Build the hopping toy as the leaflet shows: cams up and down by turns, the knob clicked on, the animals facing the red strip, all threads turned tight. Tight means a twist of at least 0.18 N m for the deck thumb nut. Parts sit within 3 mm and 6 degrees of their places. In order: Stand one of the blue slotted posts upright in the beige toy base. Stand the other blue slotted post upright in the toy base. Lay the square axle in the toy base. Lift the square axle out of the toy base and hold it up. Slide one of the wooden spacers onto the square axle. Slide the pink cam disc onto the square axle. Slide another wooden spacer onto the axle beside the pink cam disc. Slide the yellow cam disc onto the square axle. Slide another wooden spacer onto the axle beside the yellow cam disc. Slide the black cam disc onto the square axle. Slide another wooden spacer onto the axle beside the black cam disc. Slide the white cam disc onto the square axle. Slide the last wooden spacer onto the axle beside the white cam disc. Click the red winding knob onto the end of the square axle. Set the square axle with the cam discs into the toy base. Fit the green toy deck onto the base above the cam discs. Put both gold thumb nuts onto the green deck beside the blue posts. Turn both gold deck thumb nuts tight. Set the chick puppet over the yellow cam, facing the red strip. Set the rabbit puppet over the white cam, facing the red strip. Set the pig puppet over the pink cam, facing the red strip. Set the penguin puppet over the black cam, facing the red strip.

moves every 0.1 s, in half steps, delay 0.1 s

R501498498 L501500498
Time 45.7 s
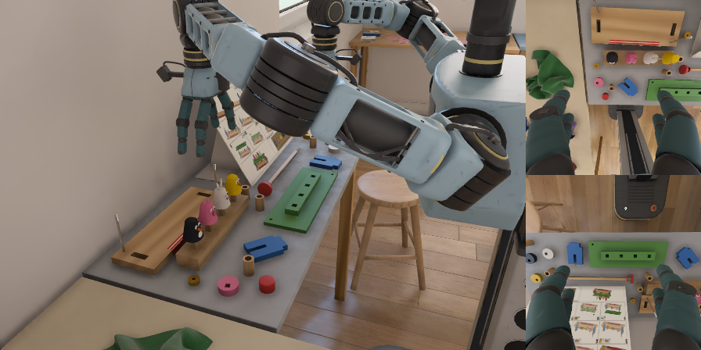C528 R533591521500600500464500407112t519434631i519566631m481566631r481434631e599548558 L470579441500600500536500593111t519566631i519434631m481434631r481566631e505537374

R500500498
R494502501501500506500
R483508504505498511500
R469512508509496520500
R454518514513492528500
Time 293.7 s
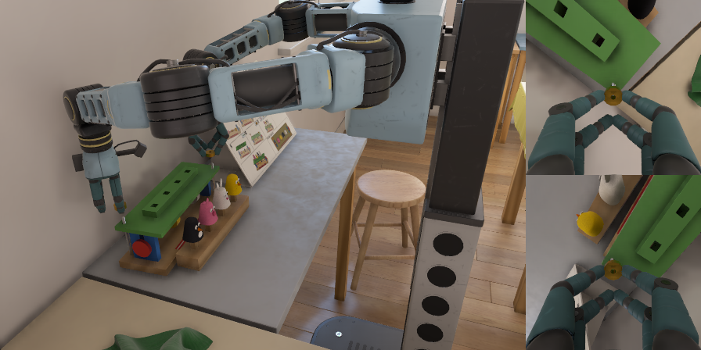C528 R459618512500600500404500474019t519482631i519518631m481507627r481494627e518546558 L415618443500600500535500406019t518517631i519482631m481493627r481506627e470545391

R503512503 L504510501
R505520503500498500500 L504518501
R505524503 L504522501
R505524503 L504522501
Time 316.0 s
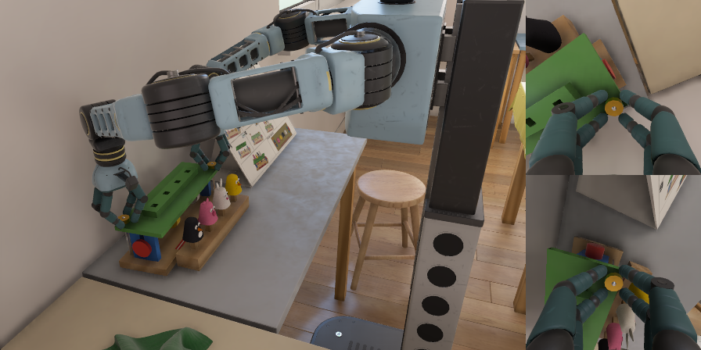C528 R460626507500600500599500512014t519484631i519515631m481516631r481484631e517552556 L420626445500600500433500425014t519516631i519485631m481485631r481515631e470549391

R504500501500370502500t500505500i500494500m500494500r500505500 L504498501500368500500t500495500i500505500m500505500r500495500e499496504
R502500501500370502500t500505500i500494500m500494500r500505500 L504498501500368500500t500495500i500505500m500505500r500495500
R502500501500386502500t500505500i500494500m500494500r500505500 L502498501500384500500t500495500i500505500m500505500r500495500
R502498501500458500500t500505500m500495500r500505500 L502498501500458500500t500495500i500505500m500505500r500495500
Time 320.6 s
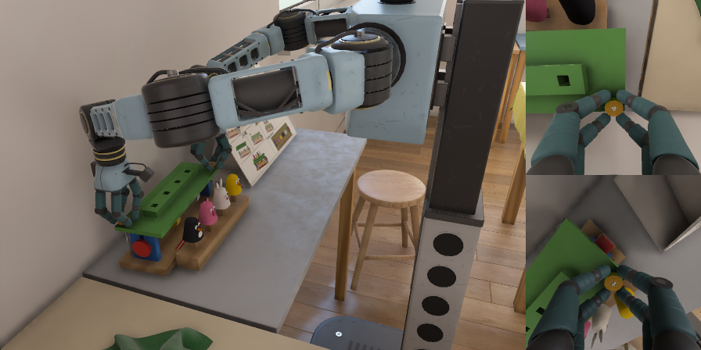C528 R461626507500600500582500558007t519489631i519512631m481511631r481488631e517552556 L420626445500600500477500403006t519511631i519489631m481489631r481511631e470549391

R502498501500458500500t500505500i500496500r500504500 L502498501500458500500t500495500i500505500m500505500r500495500
R502498501500542500500i500496500m500495500r500504500e497496497 L504498501500542500500t500494498i500510496m500510496r500490496e498496507
R502498501500600500500i500496500r500502500 L504498501500602500500t500480489i500529481m500530481r500471481
R502500501500624500500t500507497i500491496m500490496r500509496 L502498501500626500500t500471479i500542464m500541464r500459464
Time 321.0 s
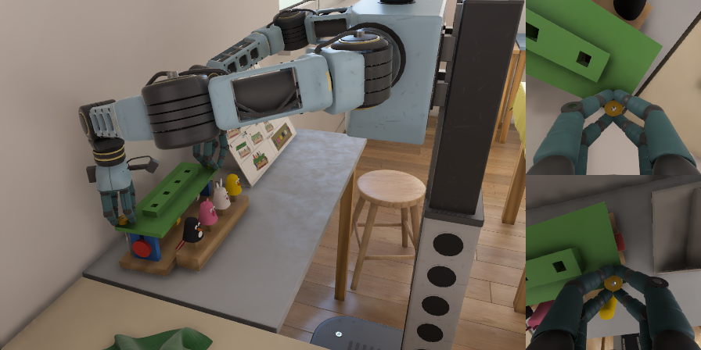C528 R461626507500600500558500582000t519494631i519509631m481508631r481492631e517551556 L420626445500600500512500401000t519506631i519493631m481493631r481507631e470549391

R502500500498628500500t500521487i500470481m500470480r500530481 L504498501500632500500t499467473i500545453m500545453r500455453
R502498500498630500500t500532476i500457461m500457460r500543462 L504498501500632500500t499470475i500543455m500543455r500457455
R502498501500630500500t500534472i500455454m500455453r500544455 L504498501500632500500
R504498501500630498500t499533473 L504498501500632500500
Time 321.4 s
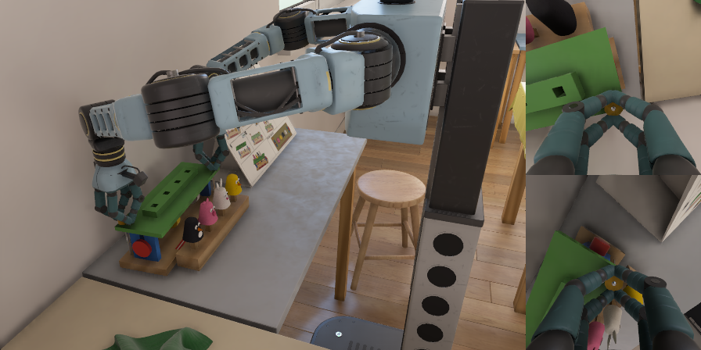C528 R460627507500600500598500520000t519497630i519506631m481505631r481496630e517551556 L419626445500600500439500421000t519502628i519496630m481497630r481503630e470549391

R504498501500630498500i500456455r500542456 L504498501500632500500t500471477i500544454
R502498501500630500500 L504498501500632500500m500543455e499494504
R502498501500630500500 L504498501500632500500
R502498500500630500500 L502498501500632500500
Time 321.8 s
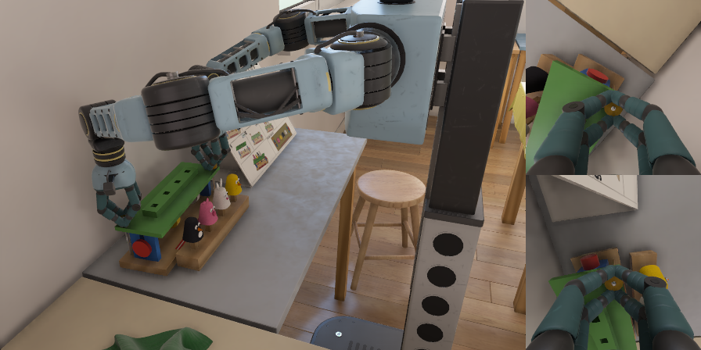C528 R460627507500600500583500444000t519497630i519506630m481505631r481497630e517552556 L420626445500600500401500489000t519500627i519495631m481496630r481504630e470549391

R502498500498630500500 L502498501500632500500t499474479
R502498500498630500500 L502498501500632502500i500545452
R502498501498630500500e500500500 L502498501500632502500
R502498500500622498500t500532474i500456456m500456454r500541457 L502498501500624500500t499474480i500545453m500543455r500456455
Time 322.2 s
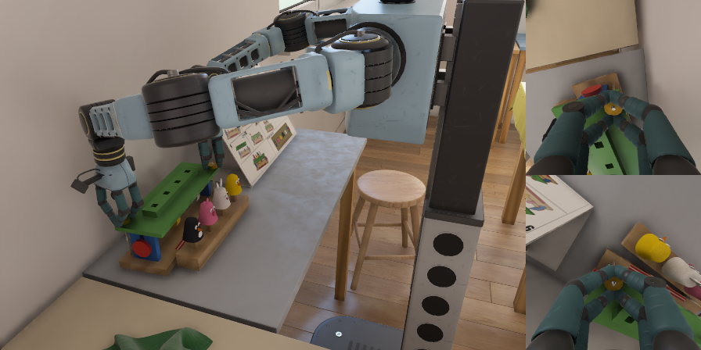C528 R461627507500600500519500402000t519497630i519506630m481505631r481497630e517553556 L420626445500600500423500564000t520500627i519494631m481496630r481504630e470549391

R502498500500586498500t500523483i500464470m500464469r500533471 L502498501500588500500t499482488i500538468m500535470r500464470
R502498500500544500500t500504495i500487491m500487490r500511492 Lt499500499i500514490m500512491r500488491
Rt499489501i500507500m500507500r500491501 Lt499514504i500494499m500492500r500508500
R502498501t499489501i500510501m500510500r500489501 L504498501500504500500t499515504i500492499m500489501r500511501
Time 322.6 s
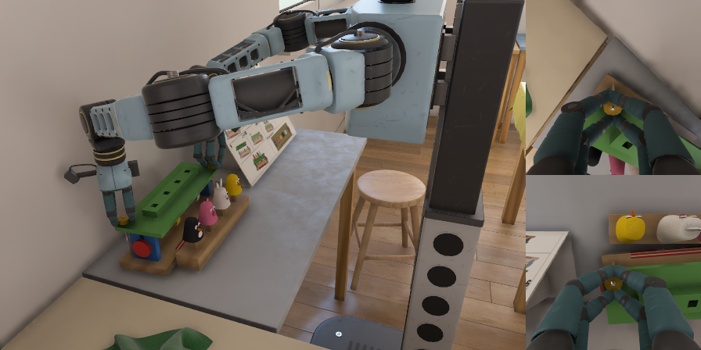C528 R461627507500600500463500407000t519496630i519506630m481506631r481496629e517553556 L420626445500600500470500595000t519501627i519492632m481495630r481505630e470549391

Rr500490502 L504498501
Rt500496501 L502498501500500500500r500506501
L502498500
Lm500499500
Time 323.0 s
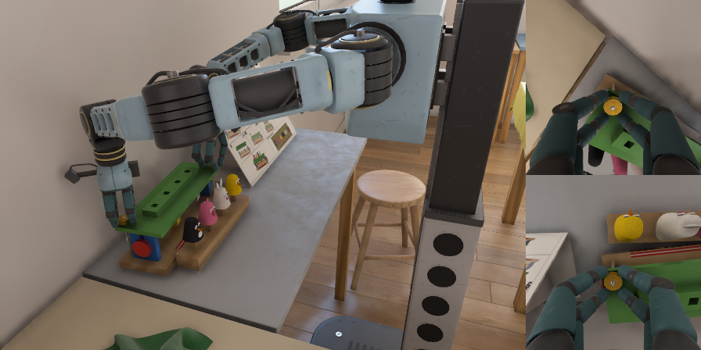C528 R460626507500600500462500407013t518485631i519514631m481515631r481486631e517552556 L420626445500600500472500596013t518515631i519485631m481485631r481515631e470549391

hold
hold
R502498501500456500500 L502498501500456500500
R502498501500412500500 L502498501500410500500
R502498501500382500500 L502498501500378500500
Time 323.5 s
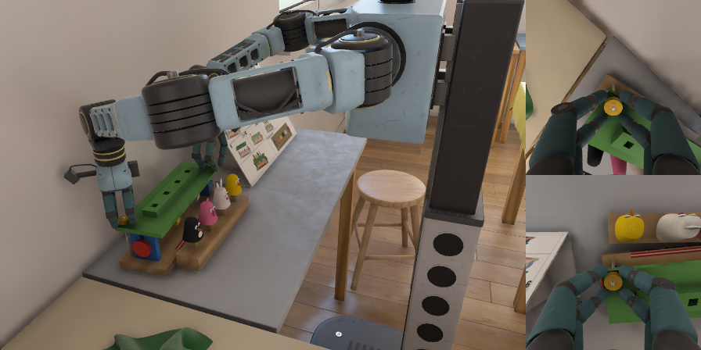C528 R460626507500600500468500405014t519485631i519515631m481516631r481485631e517552556 L420626445500600500466500594015t518515631i519484631m481484631r481516631e470549391

R504500501500374502500 L504498501500370500500
R504500501500372502500 L504498501500370500500e496496507
R502498501500370502500 L504498501500368500500
R502498501500370500500 L502498501500368500500
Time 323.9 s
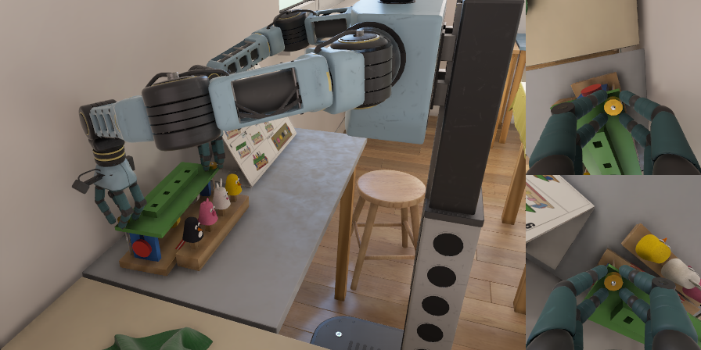C528 R461627507500600500540500408014t519485631i519515631m481516631r481485631e517552556 L420626445500600500411500545015t518515631i519484631m481484631r481516631e470549391

R502498501500370500500 L502498500500368500500
R502498500500370500500 L502500500500368500500
R502498500500370502500e500492498 L502500500500368500500
R502498501500370502500 L502498501500368500500
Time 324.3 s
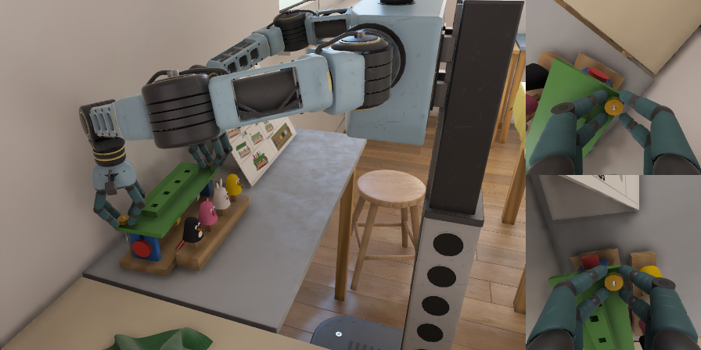C528 R460626507500600500593500464014t519485631i519515631m481516631r481485631e517552556 L420626445500600500406500467015t518515631i519484631m481484631r481516631e470549391

R504500501500370502500t500505500i500496500m500496500r500505500 L502498501500368500500t500496500i500505500m500505500r500495500
R504500501500372502500 L502498501500368500500
R504500501500372502500t500505500i500496500m500496500r500505500 L502498501500368500500t500496500i500505500m500505500r500495500
R502498501500370502500t500505500i500496500m500496500r500505500 L502498501500368500500t500496500i500505500m500505500r500495500e498496507
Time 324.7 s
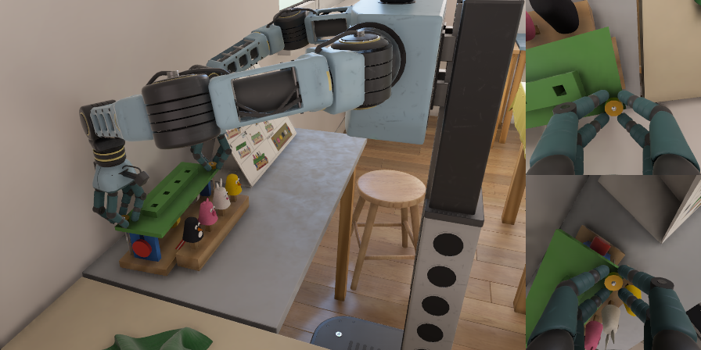C528 R461626507500600500591500541009t519488631i519513631m481513631r481488631e517551556 L420626445500600500458500409009t518513631i519487631m481487631r481513631e470549391

R502498501500384502500t500505500i500496500m500496500r500505500 L504498501500384500500t500496500i500505500m500505500r500495500
R502498501500458500500t500505500i500496500m500496500r500505500 L504496501500458500500t500496500i500505500m500505500r500495500
R502500501500542500500i500496500m500496500r500501500 L504498501500542500500t501500500i500501500m500501500r500498500
R502500501500600500500i500495500m500501500 L504498501500602500500t500486493i500521488m500522488r500478488
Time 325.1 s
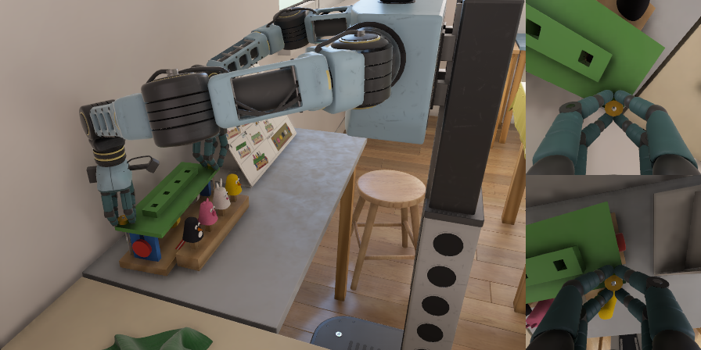C528 R460626507500600500549500587000t519494631i519509631m481509631r481492631e517551556 L419626445500600500521500402000t518508631i519493631m481492631r481508631e470548391

R502500501500624500500t500514493i500480490m500480490r500521489 L502498501500626500500t500474483i500538470m500539469r500461469
R502498501500628500500t500526482i500463472m500463473r500538471 L502498501500632500500t500467475i500544455m500545454r500455453
R502498501500630500500t500535471i500455453m500455455r500545453 L502496501500632500500i500541458m500542456r500457455
R502498501500630500500t500533472m500458457r500542455 L502496501500632500500t500471477
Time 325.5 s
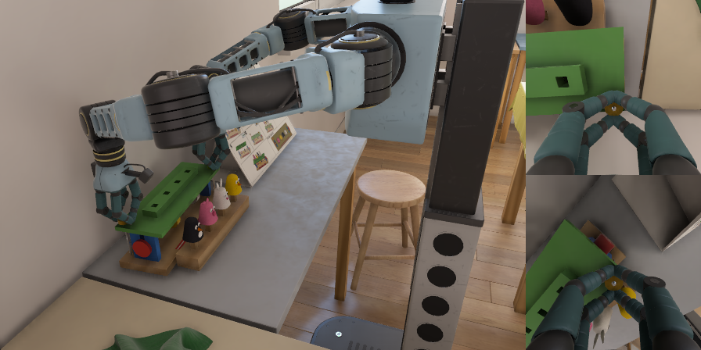C528 R460627507500600500592500538000t519496631i519506631m481505629r481498629e517552556 L420627445500600500456500410000t519504629i519498629m481497630r481503630e470549391

R502498501498630499500t500532473i500456454r500542456 L502498501500632500500e498494507
R504498501498630499500 L502498501500632500500i500541457
R504498501498630500500t499532474e498494499 L502498501500632502500t499471477
R504498501500630500500 L502498501500632502500
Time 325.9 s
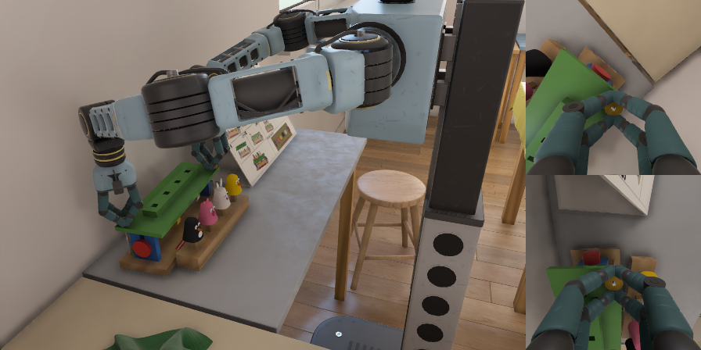C528 R460627507500600500592500462000t519497629i519506631m481505629r481498630e517552556 L420626445501600500405501469000t519504628i519497629m481497630r481504630e470548391

R502498501500630498500 L502498501500632502500
R502498500500630498500t500532474 L502498501500632500500t500473479
R502498500500630498500 L502498501500632500500i500543455
R502498500500630500500 L502498501500632500500
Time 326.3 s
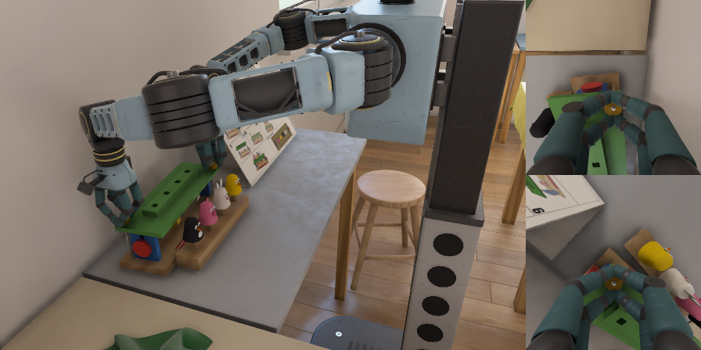C528 R461627507500600500538500407000t519497630i519506631m481505629r481498630e517552556 L420626445500600500412500547000t519502627i519496630m481497629r481504631e470549391

R502498501500622500500t499531475i500456455m500458458r500542456 L502498501500624502500t499474481i500543456m500541458
R502498501498586500500t499523483i500464469m500467472r500533471 L502498501500588502500t499482488i500535470m500532472r500465469
R502498501498544500500t499504496i500487491m500489493r500510492 L502498501500546500500t499499499i500512491m500508494r500488491
Rt500490501i500507500m500508501r500489501 Lt500512504i500493499m500488502r500508499
